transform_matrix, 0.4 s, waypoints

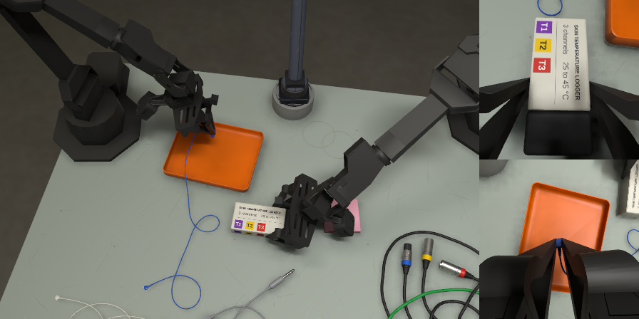R 134 -192 883, 10 37 -92, 99 -1 11, 6. L 325 -55 815, -9 -55 -83, -98 19 -1, 66. Camera 794 -102 1836, -52 -2 -85, 0 100 -2
right matrix: -0.033 0.994 0.102 0.134 0.929 -0.007 0.371 -0.192 0.369 0.107 -0.923 0.883; gripper: 0.006
left matrix: -0.162 -0.983 -0.091 0.325 -0.817 0.185 -0.546 -0.055 0.553 -0.014 -0.833 0.815; gripper: 0.066

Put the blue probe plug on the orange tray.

right matrix: -0.026 0.994 0.107 0.135 0.933 -0.014 0.360 -0.195 0.359 0.109 -0.927 0.862; gripper: 0.002
left matrix: -0.161 -0.983 -0.091 0.325 -0.823 0.185 -0.537 -0.053 0.544 -0.011 -0.839 0.814
